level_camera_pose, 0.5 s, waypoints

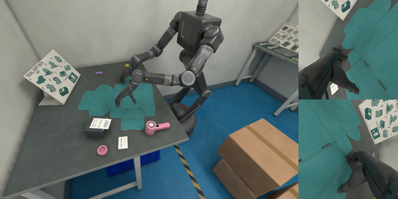R -180 740 1065, 6 95 29, -95 14 -28, 96, tips 15 -12 123, 21 106 124, 4 106 125, -13 107 121, -28 104 102. L -143 669 674, 12 97 -20, 99 -11 5, 96, tips 15 12 123, 21 -106 124, 4 -106 125, -12 -107 122, -28 -104 102. Base. Camera 1569, 1 68 73, 100 -2 0
R455685516506595529405514472096t500500500i500500500m500500500r500500500l500500500 L464667419512597480599489505096t500500500i500500500m500500500r500500500l500500500 B500500500

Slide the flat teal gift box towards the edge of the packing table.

R455688516505596529405514472096t500500501i499497501 L463684401512596474599487499096
